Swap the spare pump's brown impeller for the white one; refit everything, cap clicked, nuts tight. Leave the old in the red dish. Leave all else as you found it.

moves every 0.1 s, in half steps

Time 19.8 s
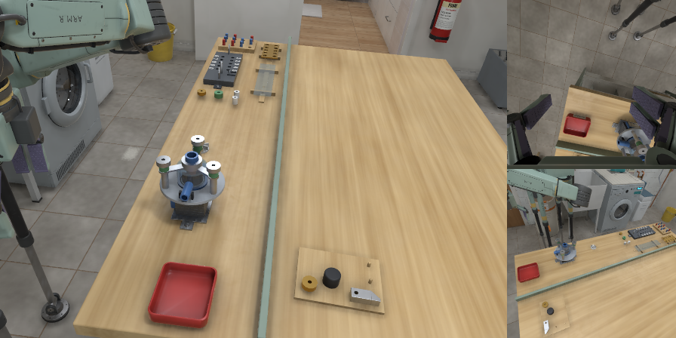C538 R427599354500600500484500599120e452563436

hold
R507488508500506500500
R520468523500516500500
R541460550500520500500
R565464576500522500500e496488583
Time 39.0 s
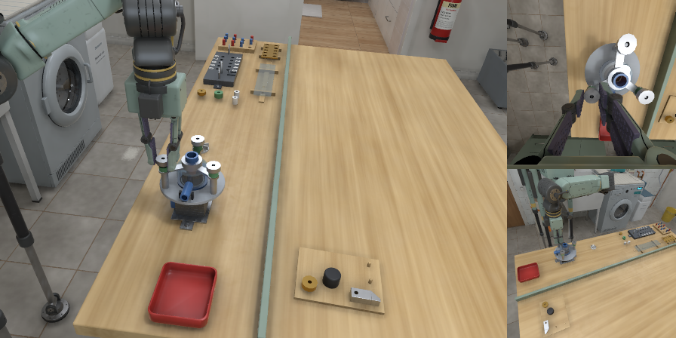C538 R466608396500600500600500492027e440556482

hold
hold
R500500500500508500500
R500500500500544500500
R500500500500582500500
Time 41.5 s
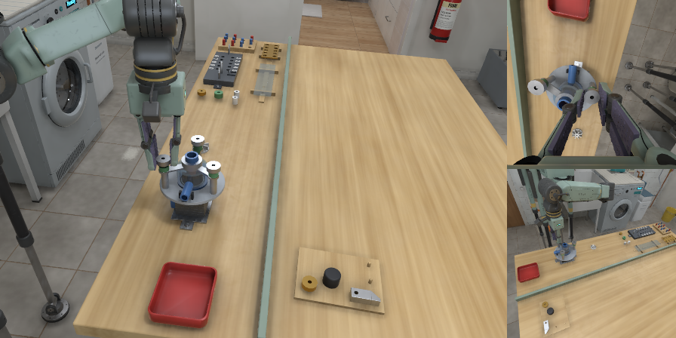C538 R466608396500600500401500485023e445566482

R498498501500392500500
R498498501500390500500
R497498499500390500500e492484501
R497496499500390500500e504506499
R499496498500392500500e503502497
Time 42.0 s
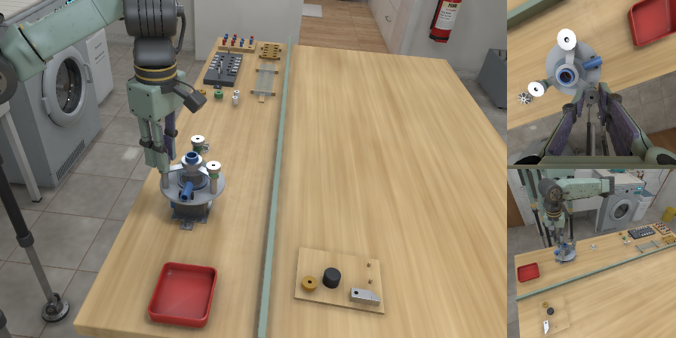C538 R467608396500600500463500407023e442560482

R499496498500390500500e502500499
R499496498500390500500e499496498
R499494496500390500500e499498498
R499494496500390500500e499496498
R499494496500392500500e504504499
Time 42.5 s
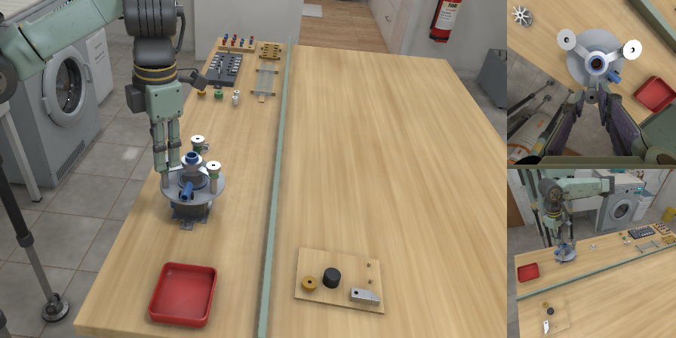C538 R466608396500600500560500420023e442560482

R499494496500392500500e497494499
R501496497500396500500
R501496497498434501500
R501496497497476499500
hold
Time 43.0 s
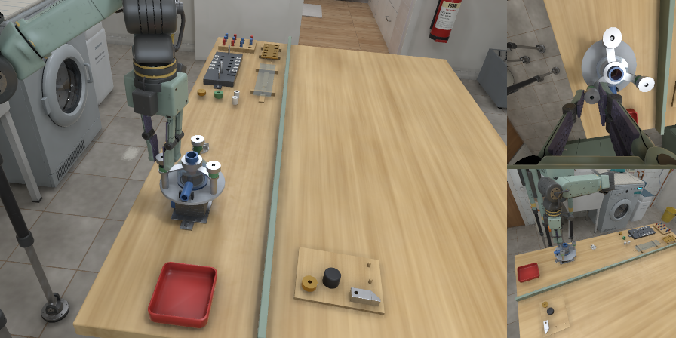C538 R466607396500600500595500469023e440556482

R501500497500500500500
hold
R501496497500504500500
R500478500497516499500
R501458508497532499500
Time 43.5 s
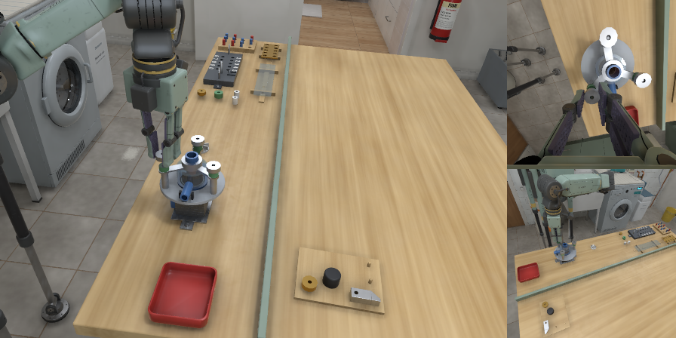C538 R466604396500600499592500462023e440556482

R500454534500558500500e498516520
R498462559502582499500e496532539
R499482580500596500500e491548556
R498498591500600500500e475542567
R499514593502604499500e456520571
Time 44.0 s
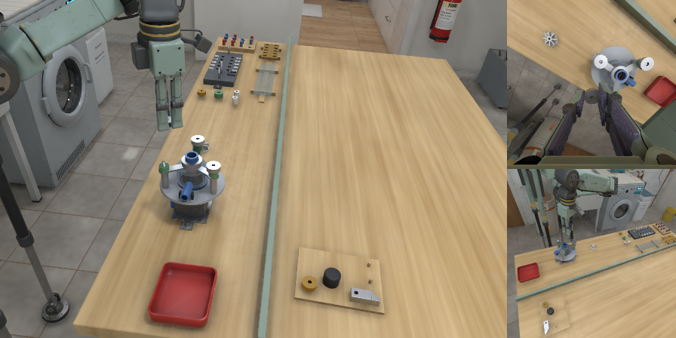C538 R466598415501600499536499407023e436564494

R497526589502604499500e448512567
R495542582503604501500e450522565
R496556573503604501500e452522558
R498570559500604500500e452514547
R498580547500606500500e466536543
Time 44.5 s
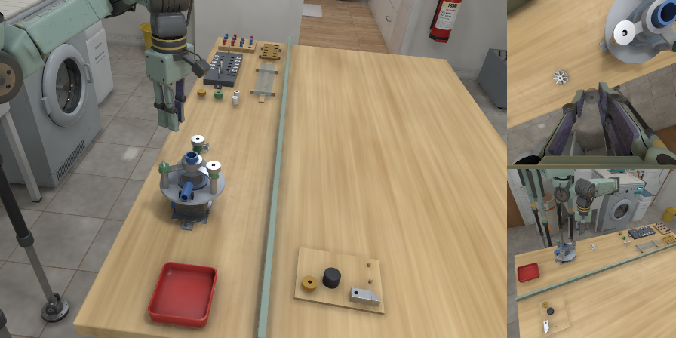C538 R465613435500600500442500418023e422569511

R500584532500604500500e478538530
R500588519500600500500e488544523
R499582511500582500500e499550515
R499570504499558498500
R500548500499530498500
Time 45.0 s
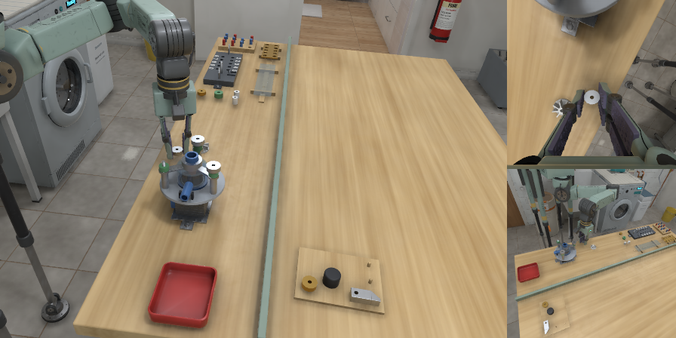C538 R465634439500600500402500478023e420582517

R500532500
R500516500
R500508500500500500512
R500504500
hold
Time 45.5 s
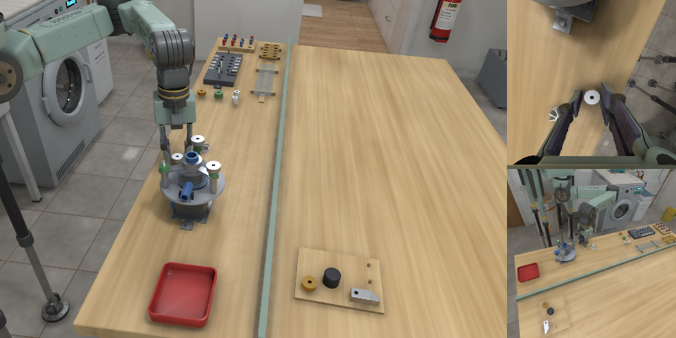C538 R465638439500600500402500480035e420584517

hold
hold
hold
R500474500
R500446500500508500500
R501416496500544500500
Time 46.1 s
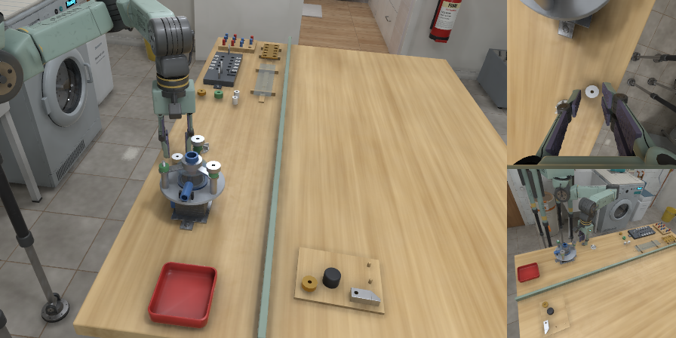C538 R465630439500600500401500486035e420582517

R505398490500582500500e505442482
R510388480500602500500e509422470
R517388467502608499500e524430457
R528400449502608499500e550462442
R537412431501610502500e564472426
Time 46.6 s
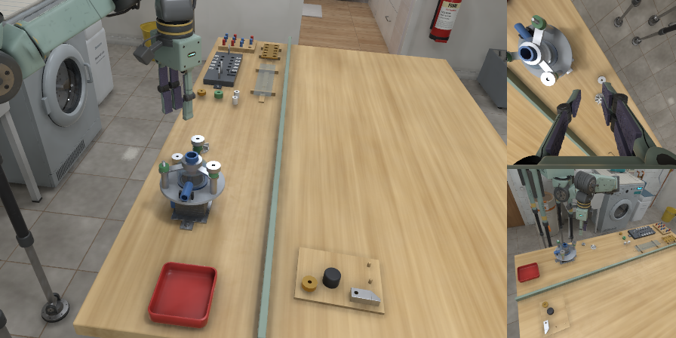C538 R470601430500600500432500573035e426567507

R544434416501608502500e563464414
R551450404500610500500e567474402
R553474399499608498500e570502399
R555498398499606498500e560502399
R551524404499604498500e546504409
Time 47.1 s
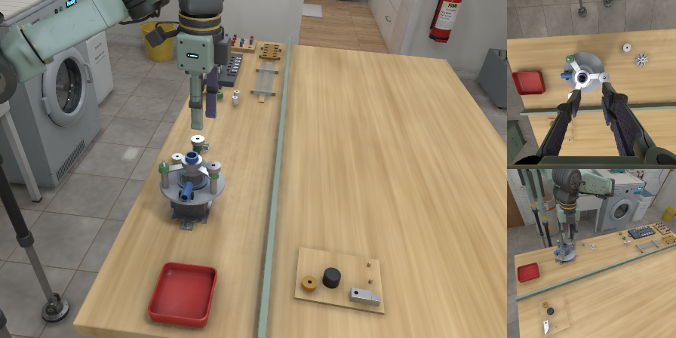C538 R483592404499600500526500597035e443562481

R542544417499598498500e540522428
R529564446499584498500
R517572474499568498500
R508560491499540498500
R501538497499514498465
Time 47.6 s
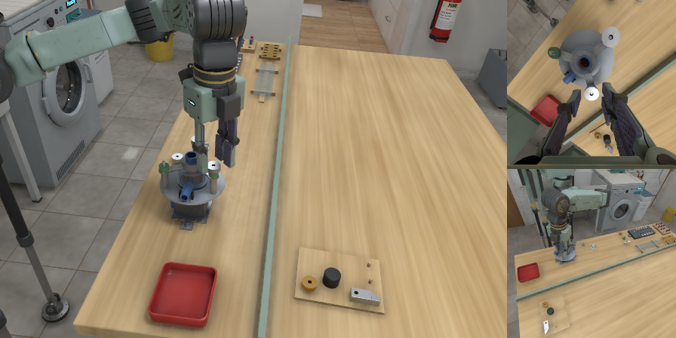C538 R489607394500600500576500565035e451571471

R500518500
hold
hold
hold
hold
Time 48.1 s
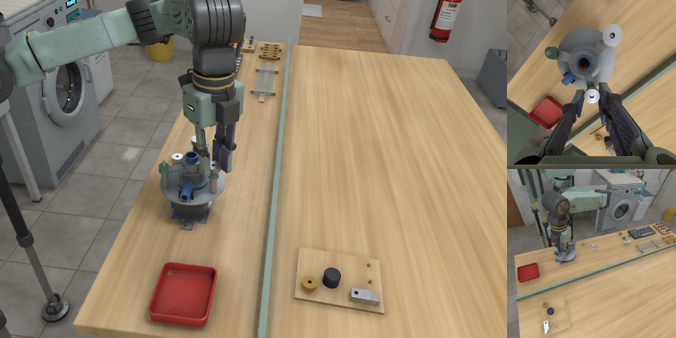C538 R489608394500600500576500565024e451572472

R501500502500452500500
R501500502500404500500
R500500500500384500500
R500500500500382500500
R500500500500384500500
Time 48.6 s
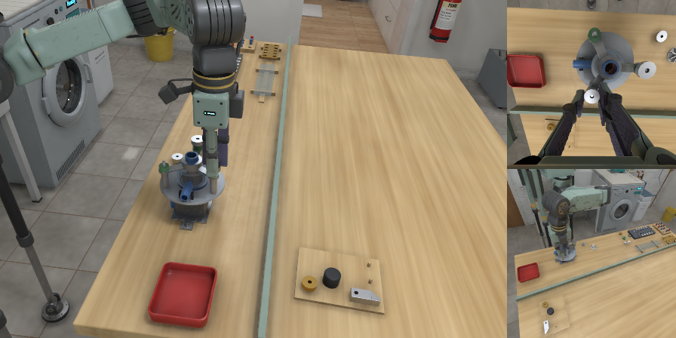C538 R489608394500600500497500600023e449568472

R500500500500386500500
R500500500500384500500
R500500500500382500500
R500500500500384500500
R500500500500384500500e494488500
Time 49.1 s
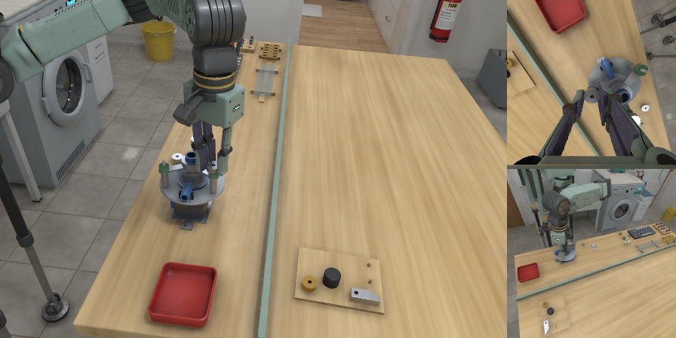C538 R489608394500600500410500545023e446561472

R499500498500384500500
R499500498500384500500e500500500
R499500498500384500500e503504501
R499500498500384500500e500500500
R499500498500386500500e500502500
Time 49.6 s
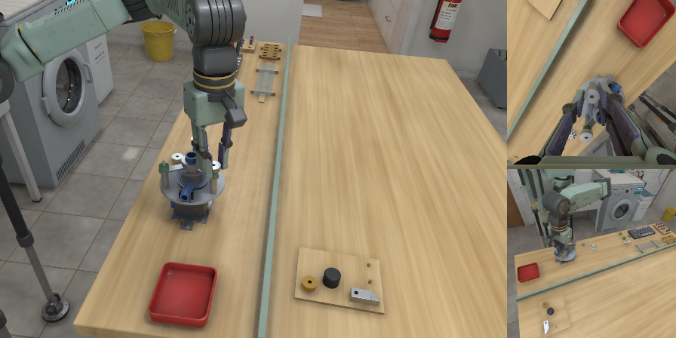C538 R489608394500600500419500441023e446560472

R501500497500386500500
R501500497500382500500e501504502
R501500497499384498500
R501500497499384498500e503506501
R501500497499384498500e503506501
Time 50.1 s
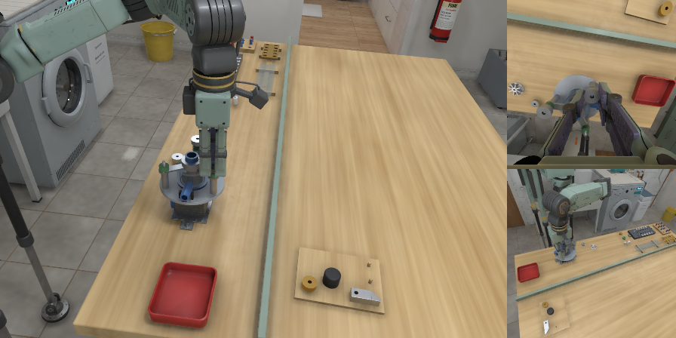C538 R488608394500600500514500401023e446560473

R501500497500386500500e502502499
R501500497500382500500e502502499
R503500497500384500500
R504500499500384500500e500502500
R504500499500386500500e500502500
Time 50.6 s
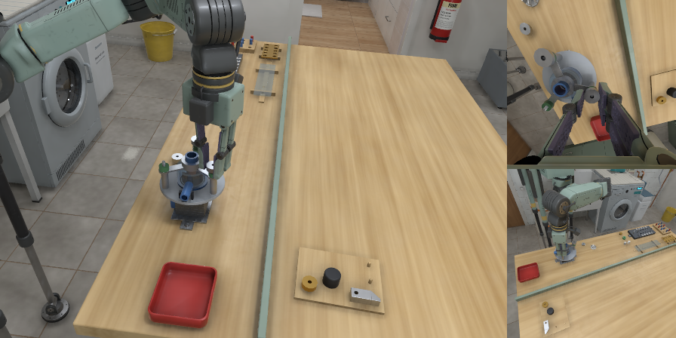C538 R488608394500600500594500466023e446560473

R502500499500394500500
R502500499500430500500
hold
hold
hold
R502500499500500500510
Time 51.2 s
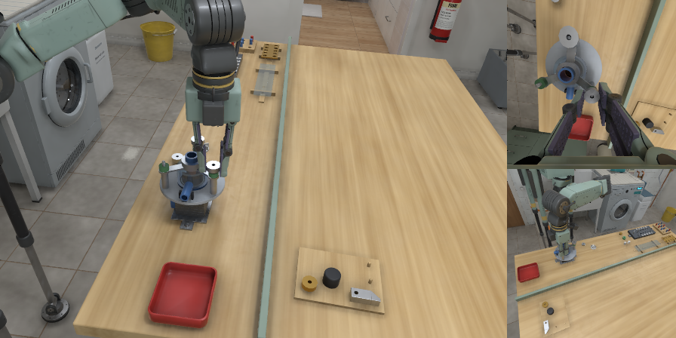C538 R488608394500600500600500507023e445557472

R502500499500500500509
hold
hold
R500500500500526500500
R500500500500572500500
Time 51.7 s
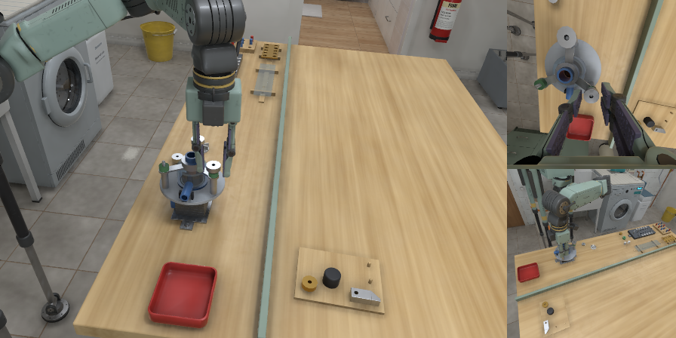C538 R489608394500600500600500500032e445558472

R500500500500606500500
R500500500500614500500
R500500500499614498500e515534499
R500500500499616498500
R500500500502616499500
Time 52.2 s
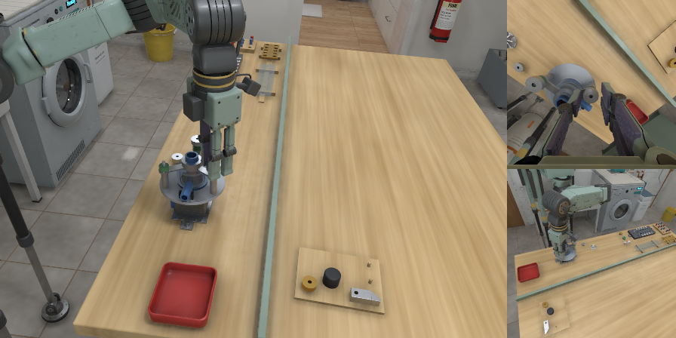C538 R489608394500600499550499413032e449566473

R500500500502614499500
R500500500500618500500
R500500500500616500500e499500503
R500500500500616500500
R500500500500618500500
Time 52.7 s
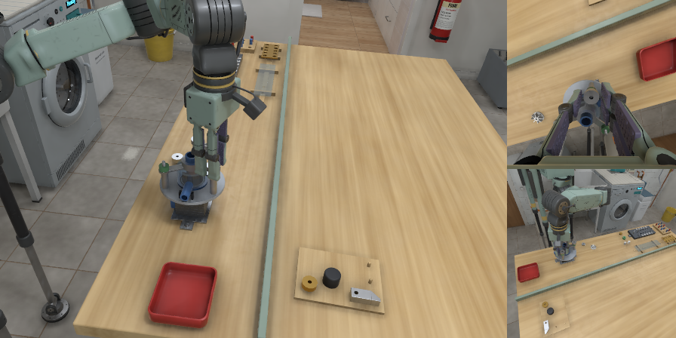C538 R489608394500600500447500415032e450569472

R500502500500618500500e498494501
R500502500500616500500
R500498500500616500500e500502500
R500500500500616500500e498494501
R500500500500616500500
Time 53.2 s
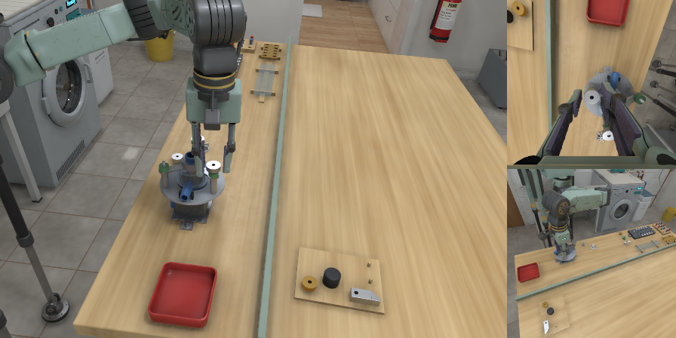C538 R489608394500600500400500508032e450569472

R500498500500618500500
R500500500500616500500e498496501
R500502500500614500500
R500500500500614500500
R500500500500618500500e498494501
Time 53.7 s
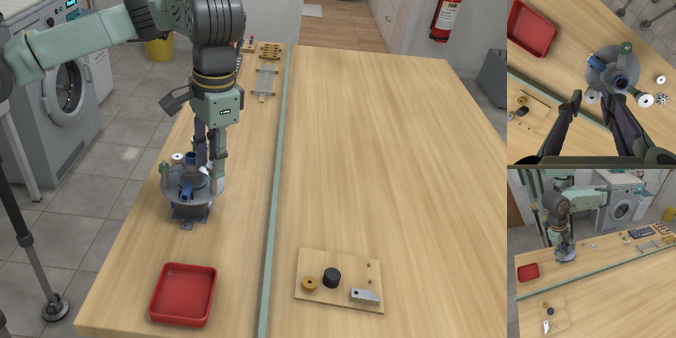C538 R489608394500600500462500592032e451571472

R500500500500614500500
R500498500500614500500
R500502500500590500468
R500502500500544500500
hold
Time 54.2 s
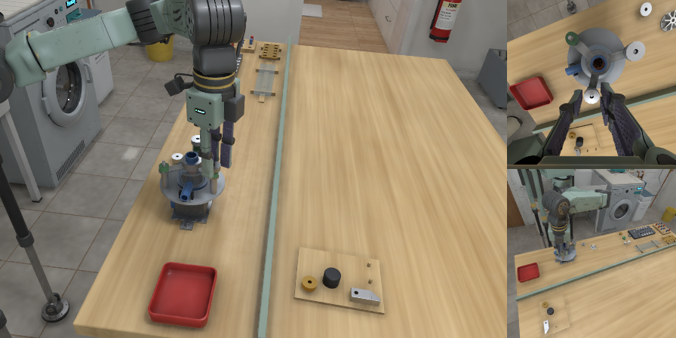C538 R489608394500600500543500590027e451572472

hold
R500500500500474500500
R500498500500426500500e492478502
R500498500500394500500
R500498500500384500500
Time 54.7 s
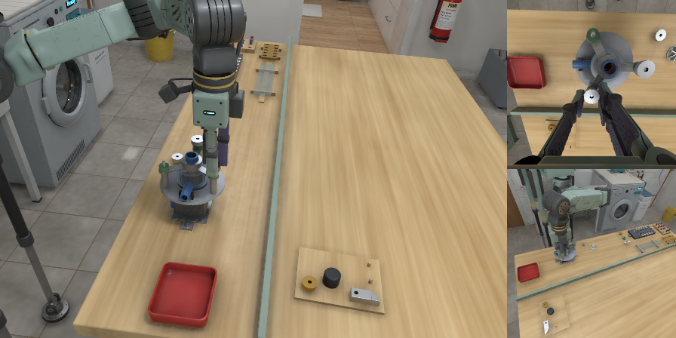C538 R489608394500600500498500600023e450569472

R500498500500384500500
R500498500500380500500
R500498500500380500500
R499498498500384500500
R499498498500384500500
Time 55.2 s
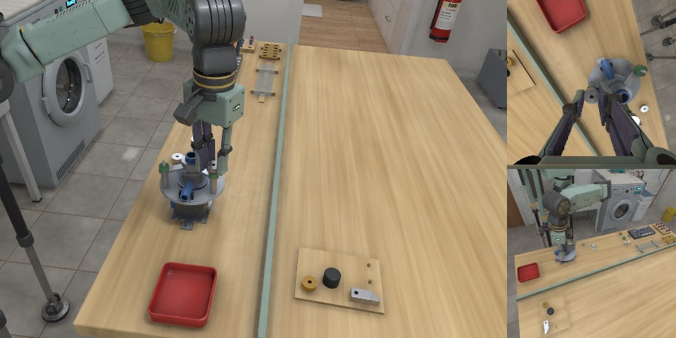C538 R489608394500600500410500543023e447561473

R499498498500384500500e497494499
R499498498500380500500
R501498497500380500500e502504499
R501498497500384500500
R501498497500382500500e504508499
